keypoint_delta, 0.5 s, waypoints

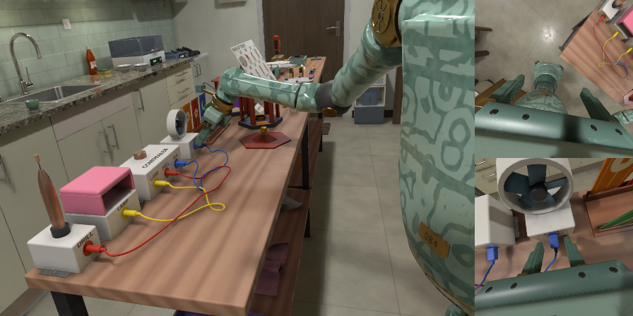R -142 352 1054, -55 82 14, 26 1 97, 40. L -21 -31 373, 0 100 0, -15 0 99, 110. Base. Camera 406, -3 37 93, 100 9 0

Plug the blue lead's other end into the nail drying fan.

R541429487518512496518512496 L501500499498500500498500500 B500500501
